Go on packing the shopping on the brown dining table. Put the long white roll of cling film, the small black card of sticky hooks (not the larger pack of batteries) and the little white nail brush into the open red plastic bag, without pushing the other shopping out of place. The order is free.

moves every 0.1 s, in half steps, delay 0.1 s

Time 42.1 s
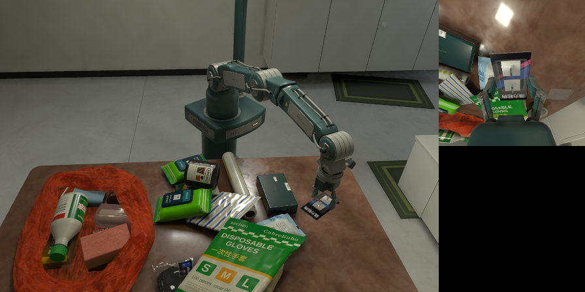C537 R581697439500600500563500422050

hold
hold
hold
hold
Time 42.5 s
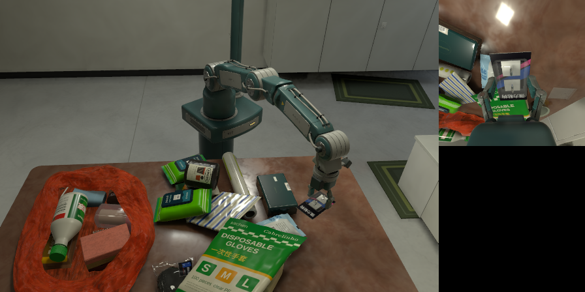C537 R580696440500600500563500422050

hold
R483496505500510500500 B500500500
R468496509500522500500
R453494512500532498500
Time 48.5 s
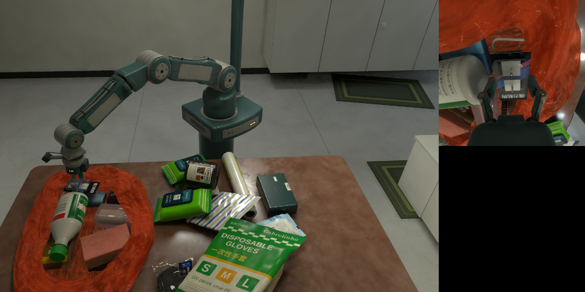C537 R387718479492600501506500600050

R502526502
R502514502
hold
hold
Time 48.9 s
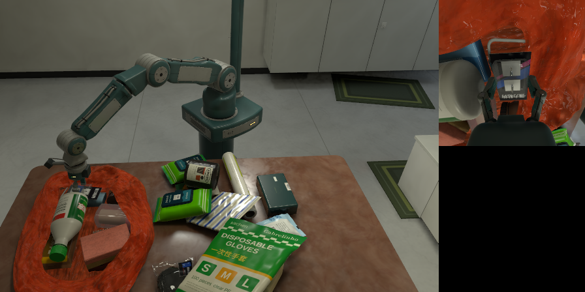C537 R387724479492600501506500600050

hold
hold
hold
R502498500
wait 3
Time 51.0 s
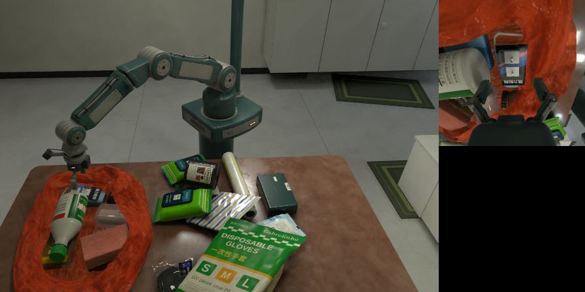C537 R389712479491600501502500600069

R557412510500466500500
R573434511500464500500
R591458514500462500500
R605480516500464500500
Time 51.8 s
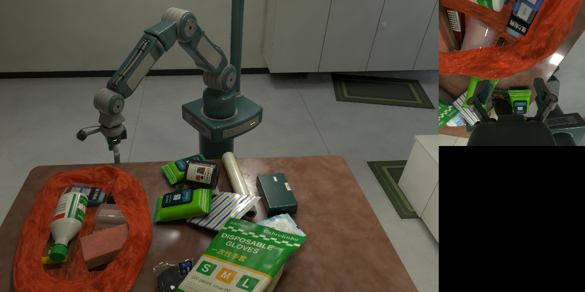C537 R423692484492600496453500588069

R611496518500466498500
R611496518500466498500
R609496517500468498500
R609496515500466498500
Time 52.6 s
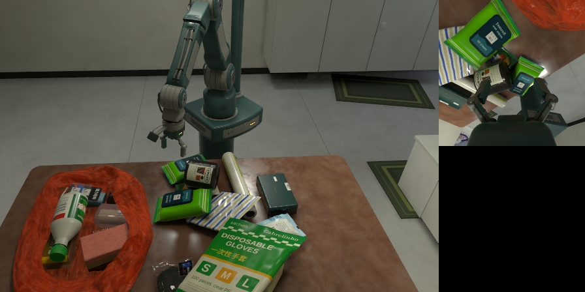C537 R471692491495600494415499553069

R611496518500466498500
R611498516500466498500
R611500516500466498500
R607504515500466498500
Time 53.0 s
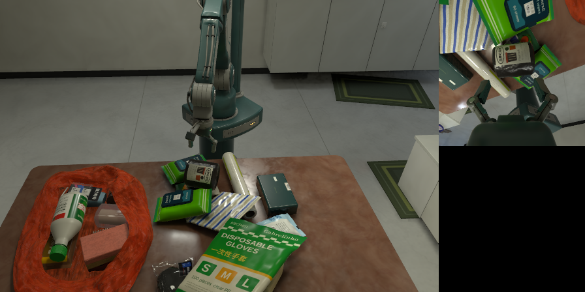C537 R495692495497600493405499530069

R597522513500464498500
R585544513500464500500
R565570510500464500500
R546590506500464498500
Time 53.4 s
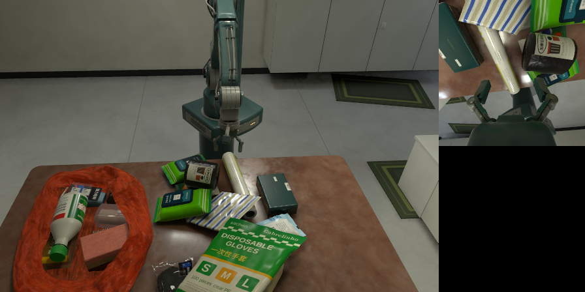C537 R516697498499600493400499504069

R530596503500470498500
R520590503500476498500
R510570502
R504550501500496500500
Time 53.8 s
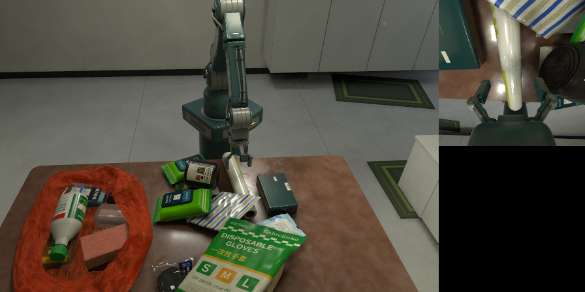C537 R524717499501600493402500480069

R500524500
R500506502
hold
hold
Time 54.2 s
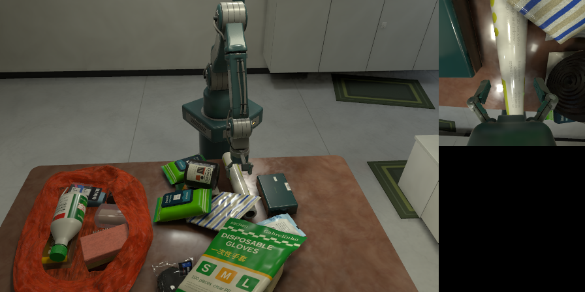C537 R525724499501600493402500479069

hold
hold
R498496500
R496496499
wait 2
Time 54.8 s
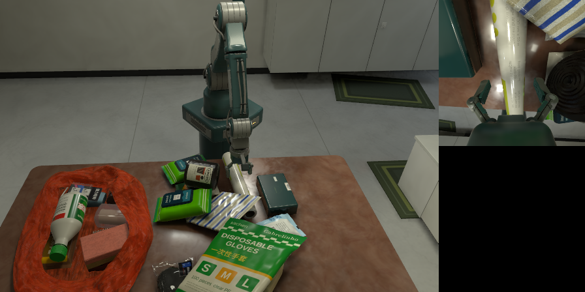C537 R524724499501600493402500479069

hold
R500512500498500500500
R498526498
R498532498
R498532498
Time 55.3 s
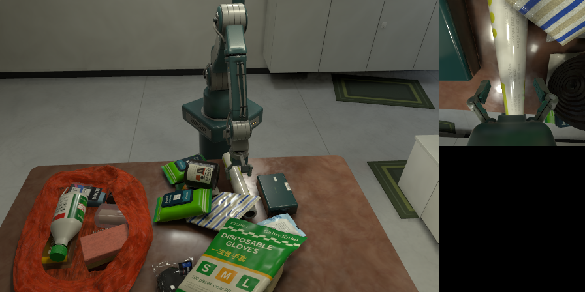C537 R524727499501600493402500479069

R498532500
R498526502
R500514502
hold
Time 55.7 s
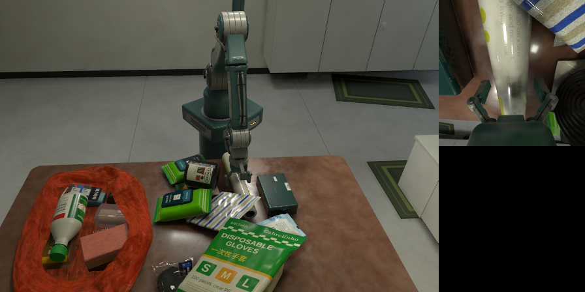C537 R524734498502600493402500479069

hold
R498496502500500500477
hold
R500496502
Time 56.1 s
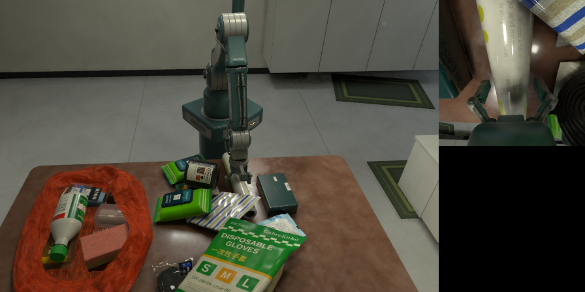C537 R524735498501600493402500479068

hold
hold
hold
R500496500500500500494
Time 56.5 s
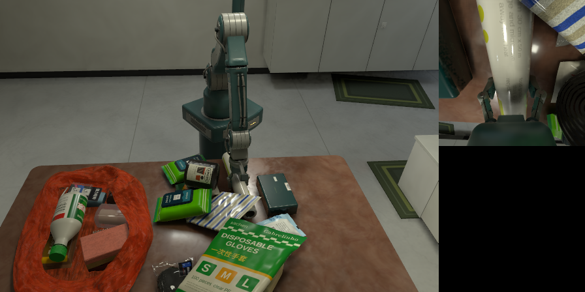C537 R524735498501600493402500479050

R500488500506500501500
R500478500512500502500
R500464498522500504500
R502454498530500505500
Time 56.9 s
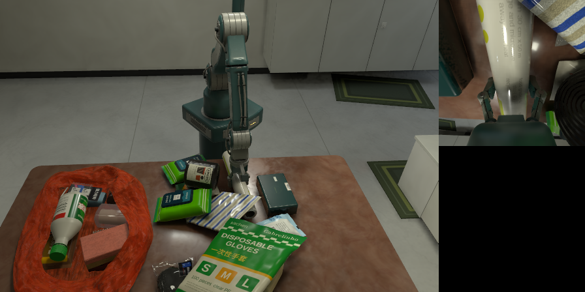C537 R524733498500600497402500479050

R505448505533500506500
R508448512533500508500
R509456520529500507500
R509468528524500504500
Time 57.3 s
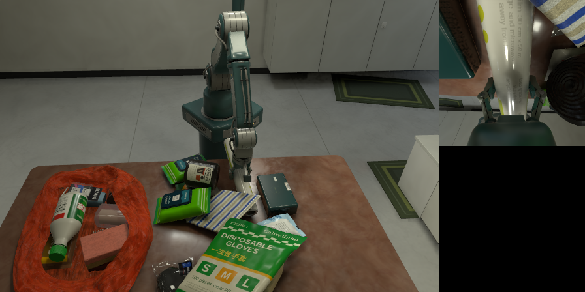C537 R525723499495598521402500479050

R508482544
R506490556
R500484555496500499500
R496470546492500499500
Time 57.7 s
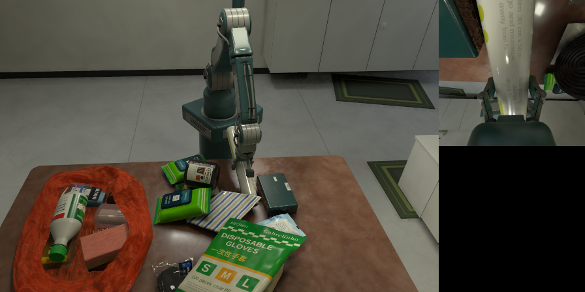C537 R527720506493595531402500479050

R495444530484500497500
R496422513477500494500
R497426504479500494500
R500446502484500497500
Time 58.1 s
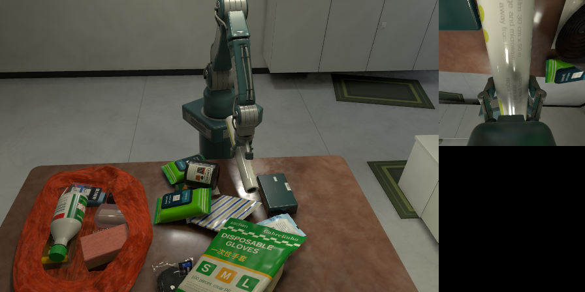C537 R526709514496598520402500479050

R500472502492500499500
hold
hold
hold
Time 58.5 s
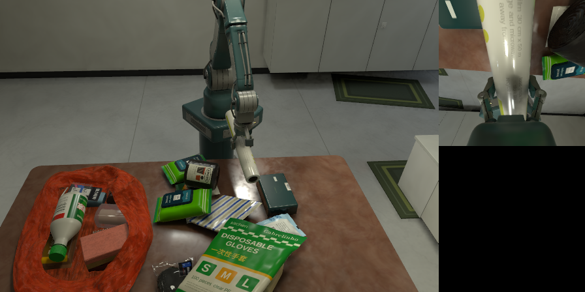C537 R526702514497599512402500479050

R491482494498500500500
R478466488496498499500
R457454476496496499500
R441450463494496499500
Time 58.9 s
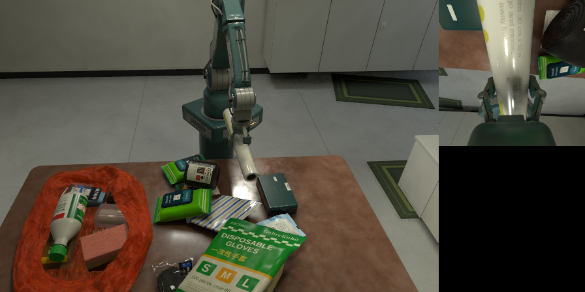C537 R523698512498599511403500478050

R425458452492498499500
R414474448492498499500
R408488445494496499500
R408494443494496499500
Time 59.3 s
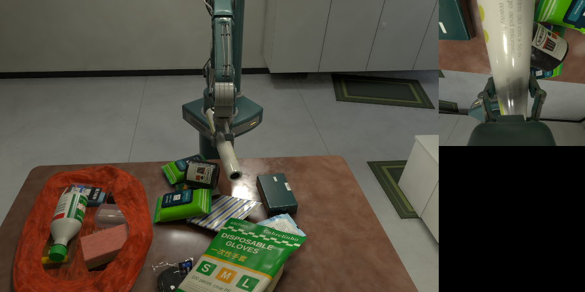C537 R507691501499600506403501476050

R408496443492496499500
R408498443492496499500
R408498443492496499500
R408498443492496501500
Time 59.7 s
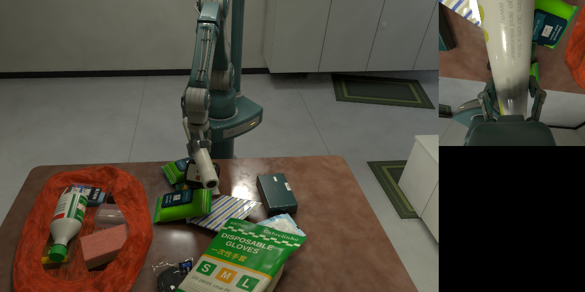C537 R487691489501600501404501472050

R410496446492496501500
R410496446492496499500
R410498444492496499500
R410498444492496499500
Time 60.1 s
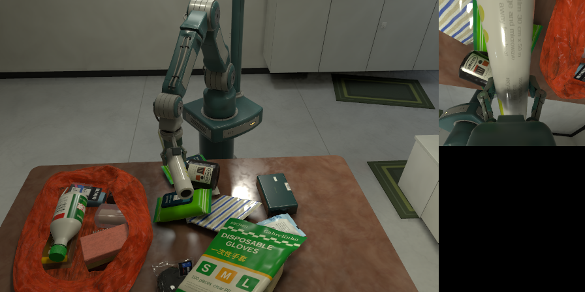C537 R468691476502600496405501469050

R410496444492498499500
R410496444492498499500
R410496444492496499500
R410498446492496499500
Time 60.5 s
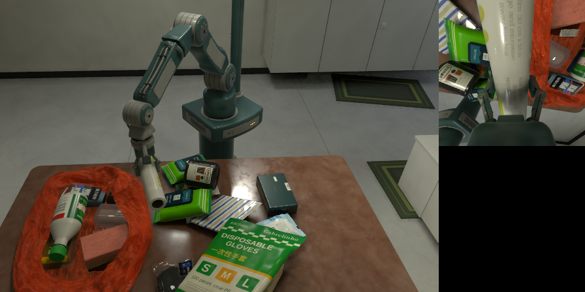C537 R448691463504600491406501467050

R410500446492496499500
R416508447492496501500
R427532453492496501500
R440560463492496499500
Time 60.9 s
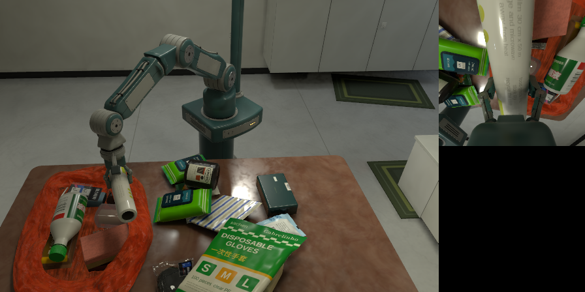C537 R430693451506599486407500464050

R458574474492498499500
R474574485492498499500
R487560492
R496542497
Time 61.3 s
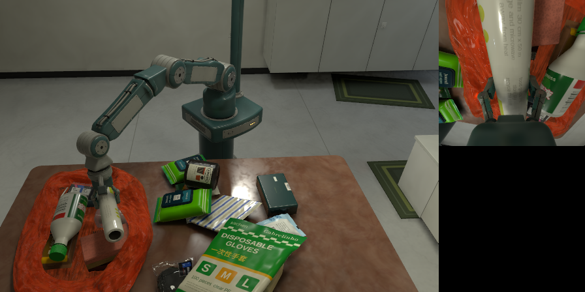C537 R421709446508598482408500462050

R500518500
hold
hold
hold
hold
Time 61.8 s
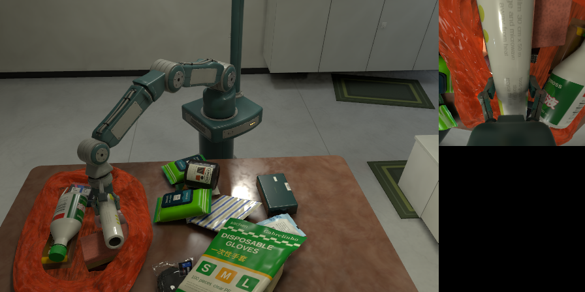C537 R421713445507598481408500462050

hold
R503496505
hold
R502494502
hold
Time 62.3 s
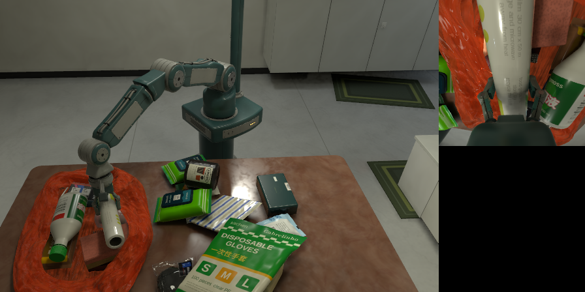C537 R421714445507598481408500462050

hold
hold
hold
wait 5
R499500504
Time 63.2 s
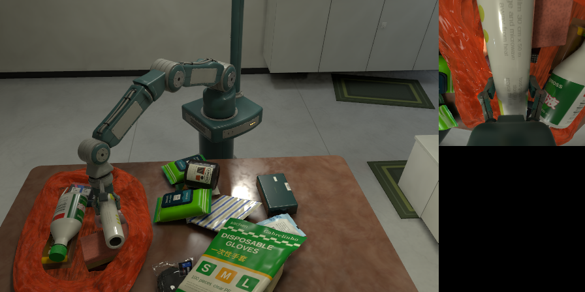C537 R421713445507598482408500462050

R497504506
R497506508
R499506506
R499506504502500500500
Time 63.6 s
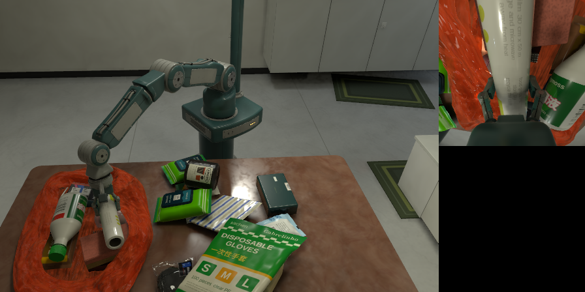C537 R420715446507598481408500462050

R500508502
R502508502
R502506502
R500504502
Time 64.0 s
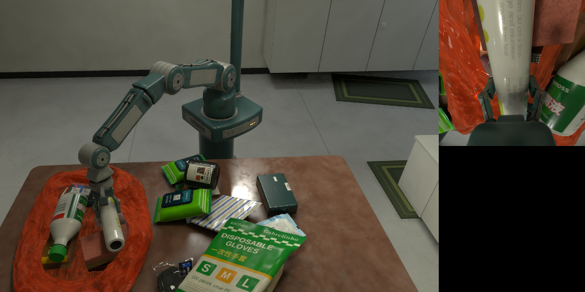C537 R420718446507598482408500462050

R502494502
R502494502
hold
hold
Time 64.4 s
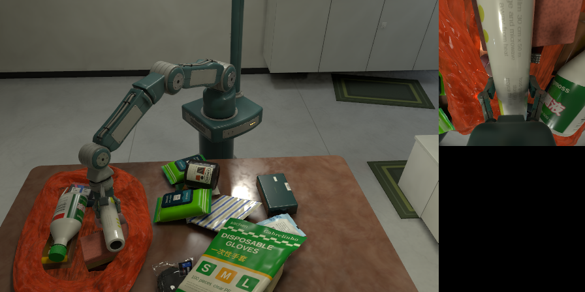C537 R420718446507598482408500462050

hold
hold
R499496504500500500510
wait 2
R502496502
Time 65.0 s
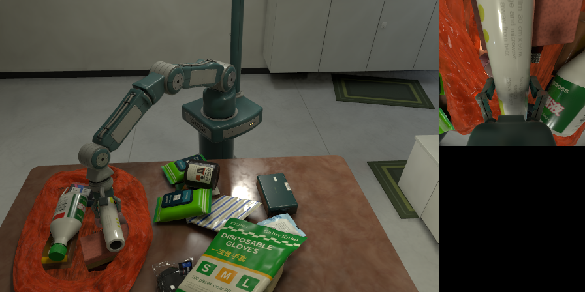C537 R420718446507598482408500462059

R502494502
R501482504
R499466508498500500510
R498442512
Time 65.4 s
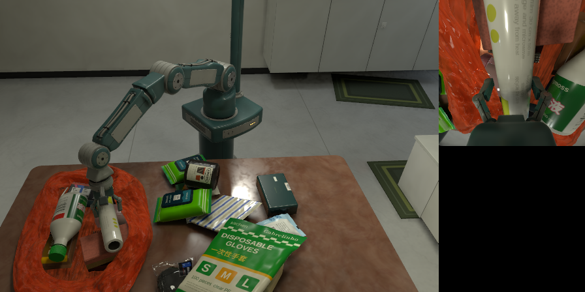C537 R420717446507598482408500462060

R501422516
R509404520
R516400523
R528410537
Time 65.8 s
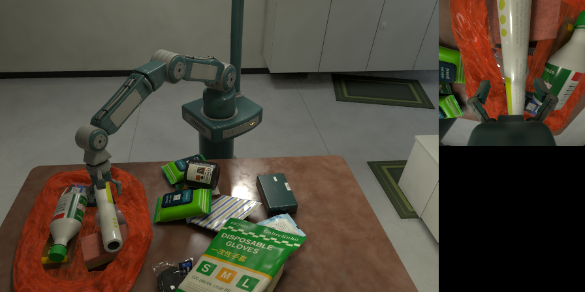C537 R421701449507598482408500462070

R537424557
R540438570
R541446578
R541452578
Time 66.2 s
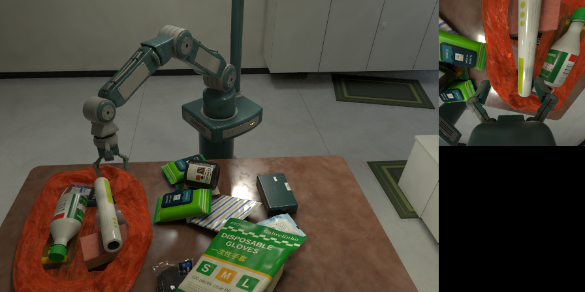C537 R426687458507598481408500462070

R540458572
R531468556
R520476538502500500500
R511486520
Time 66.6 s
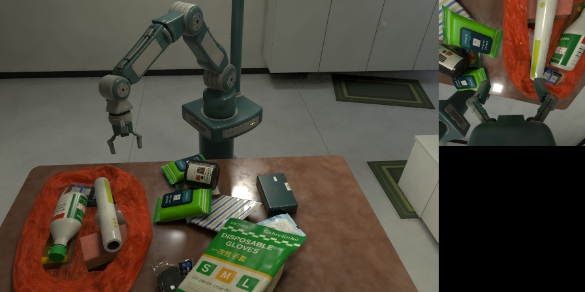C537 R435677475507598481407500462070

R505494509
hold
hold
hold
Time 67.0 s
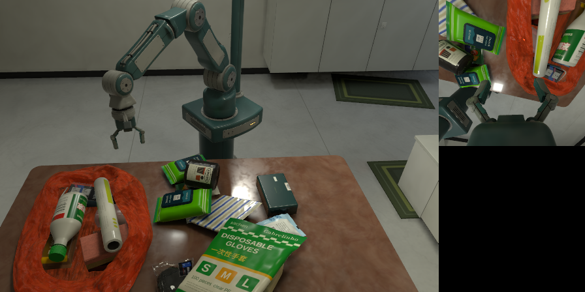C537 R437675477507598482408500462070

hold
hold
hold
hold
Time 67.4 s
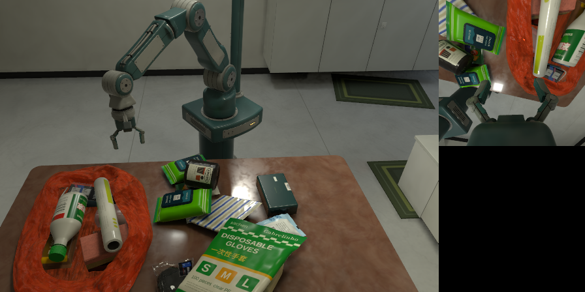C537 R437676477507598482408500462070

hold
hold
hold
hold
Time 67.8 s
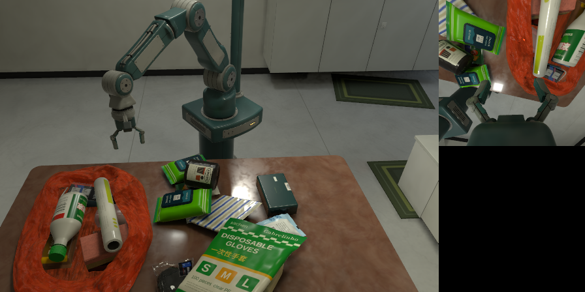C537 R437676477507598482408500462070

done
